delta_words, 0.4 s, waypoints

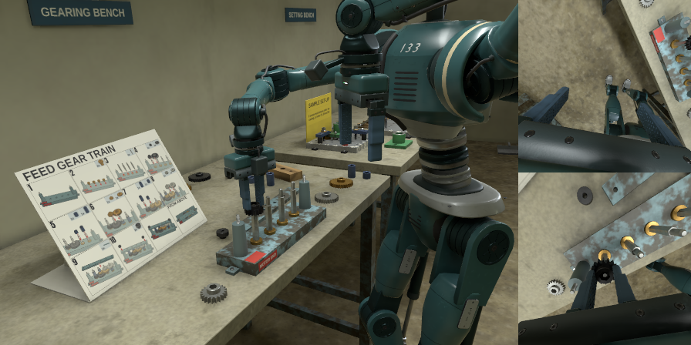R -35 359 908, 1 100 0, 79 -1 62, 27. L 160 185 706, 0 100 0, -19 0 98, 110. Base. Camera 492, -2 30 95, 100 6 0

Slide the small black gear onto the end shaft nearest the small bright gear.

R down 6 close 27 L right 0 B500500500
